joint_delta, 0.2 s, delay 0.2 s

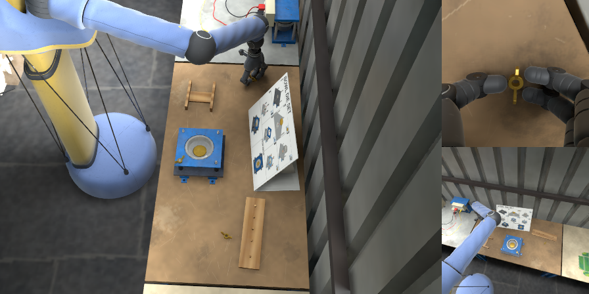R joints 77 17 -109 72 -65 -5 99, 839 -60 4, 1 0 -100, 69 72 0, 20, tips 0 -22 158, 15 21 160, -15 21 160. Torso joints 927. Base. Camera 677 -1592 1811, 0 54 -84, 100 -1 -1

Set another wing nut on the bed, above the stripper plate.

R499500500499503499499489t500504500i500492500m500492500 B500500500
